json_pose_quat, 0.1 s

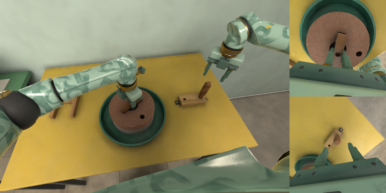R 440 -422 977, 0 0 -100, -71 -71 0, 64. L 443 -43 905, 1 -1 -100, -91 -41 0, 23. Base. Head -15 55. Camera 122 -19 1405, 55 -15 -82, -26 -97 0
{"right": {"position": [0.440, -0.422, 0.977], "rotation": [0.002, -0.924, 0.383, 0.001], "gripper": 0.064}, "left": {"position": [0.443, -0.043, 0.905], "rotation": [0.003, 0.840, -0.542, 0.006], "gripper": 0.023}, "base": [0.000, 0.000, 0.000], "head": [-0.264, 0.959]}

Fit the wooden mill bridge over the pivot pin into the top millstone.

{"left": {"position": [0.444, -0.044, 0.902], "rotation": [-0.001, 0.840, -0.542, 0.004], "gripper": 0.001}}
